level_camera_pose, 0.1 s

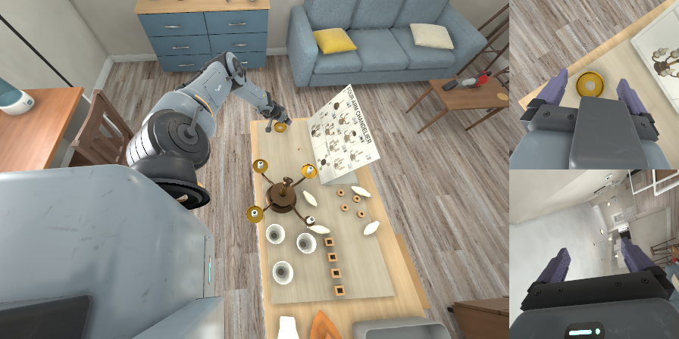R 452 242 -419, 98 -18 3, 16 95 26, 94. L 153 828 737, 40 79 46, 76 0 -65, 94. Base. Head 85 63. Camera 1723, 0 89 45, 100 0 0
R613560145598482503516595526094 L538707434540579546576500435094 B500500500 E500500

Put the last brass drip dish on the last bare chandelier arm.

L538710434540579546576500435094
